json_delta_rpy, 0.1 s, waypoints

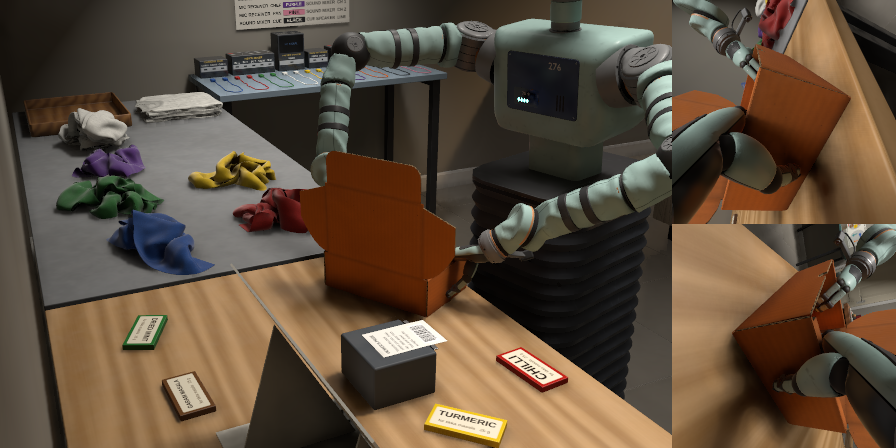R 525 -141 28, 41 9 -91, -20 98 1, 5, tips 11 45 103, 17 62 105, 3 62 105. L 478 106 25, 45 -7 -89, -23 95 -19, 5, tips 11 -32 103, 18 -50 103, 3 -50 105. Base. Camera 1446 1010 686, -57 -74 -37, -79 62 -2

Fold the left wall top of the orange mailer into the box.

{"right": {"position": {"x": -12.9, "y": -7.8, "z": 0.1}, "rotation": {"roll": 0.4, "pitch": -0.5, "yaw": -5.0}, "grip": 0.00, "thumb": {"thumb_x": 3.0, "thumb_y": 16.0, "thumb_z": -7.1}, "index": {"index_x": 0.0, "index_y": -1.9, "index_z": 0.0}, "middle": {"middle_x": 0.2, "middle_y": -6.2, "middle_z": -1.4}}, "left": {"position": {"x": 10.0, "y": -8.5, "z": -0.5}, "rotation": {"roll": 0.4, "pitch": -0.5, "yaw": -5.0}, "grip": 0.00, "thumb": {"thumb_x": 2.9, "thumb_y": -13.4, "thumb_z": -5.2}, "index": {"index_x": -0.2, "index_y": 3.2, "index_z": -1.1}, "middle": {"middle_x": 0.2, "middle_y": 4.6, "middle_z": -2.3}}, "base": {"forward": -0.2, "left": -0.3, "turn_left": 0.0}}
